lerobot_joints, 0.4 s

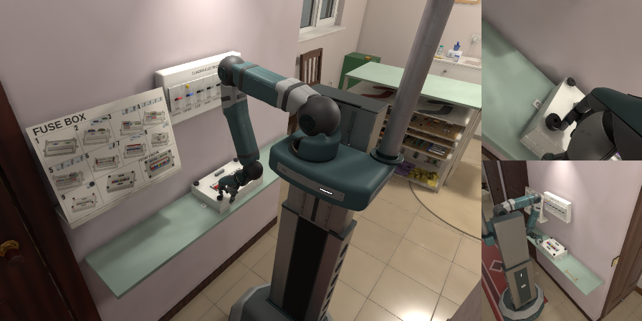R joints 93 76 129 -65 -2, 42 -345 81, 0 -5 -100, -3 -100 5, 24, tips 15 21 124, 14 76 125, 6 44 74. Torso joints 888. Base. Camera 754 339 936, -63 -54 -56, -66 75 3
{"j1.pos": 93.1, "j2.pos": 76.0, "j3.pos": 129.1, "j4.pos": -65.0, "j5.pos": -1.6, "grip.pos": 25, "thumb_x.pos": 15.0, "thumb_y.pos": 21.3, "thumb_z.pos": 124.0, "index_x.pos": 14.2, "index_y.pos": 76.1, "index_z.pos": 125.5, "middle_x.pos": 6.4, "middle_y.pos": 43.7, "middle_z.pos": 74.1, "t1.pos": 887.7, "forward.pos": 0.0, "left.pos": 0.0, "turn_left.pos": 0.0}

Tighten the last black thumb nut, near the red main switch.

{"j1.pos": 91.7, "j2.pos": 77.2, "j3.pos": 130.6, "j4.pos": -67.8, "j5.pos": -1.3, "grip.pos": 20, "thumb_x.pos": 15.1, "thumb_y.pos": 20.6, "thumb_z.pos": 124.0, "index_x.pos": 15.3, "index_y.pos": 67.4, "index_z.pos": 124.4, "middle_x.pos": 6.3, "middle_y.pos": 43.9, "middle_z.pos": 73.6, "t1.pos": 887.8, "forward.pos": -0.2, "left.pos": 0.0, "turn_left.pos": 0.0}
